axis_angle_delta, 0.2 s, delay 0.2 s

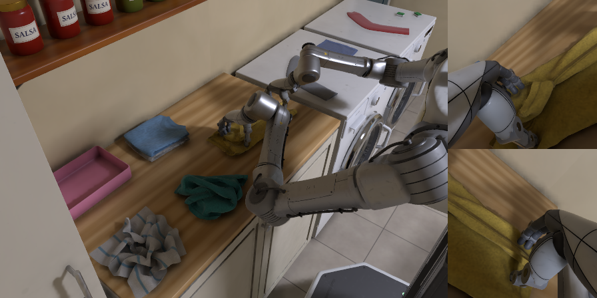R 636 -297 21, 2 -1 -100, 99 -11 2, 49, tips 13 18 134, 25 83 136, 7 83 135, -12 84 132. L 668 -59 20, 2 0 -100, -98 20 -2, 85, tips 10 -1 133, 25 -102 135, 6 -101 135, -11 -100 131. Base. Camera 128 864 915, 41 -63 -67, -84 -54 0

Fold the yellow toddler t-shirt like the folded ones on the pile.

right position: -0.8 0.1 0.0; rotation: -0.07 1.00 -0.01 0.1; gripper: 5.6; thumb: -0.1 -0.4 0.0; index: 0.0 0.4 0.0; middle: 0.0 0.4 0.0; ring: 0.0 0.3 0.0
left position: 0.8 -0.2 -0.1; rotation: 0.06 1.00 0.04 0.1; gripper: 9.8; thumb: -0.1 0.6 0.0; index: 0.0 -0.8 0.0; middle: 0.1 -1.0 0.0; ring: 0.0 -0.6 0.0
base: 0.0 0.0 0.0
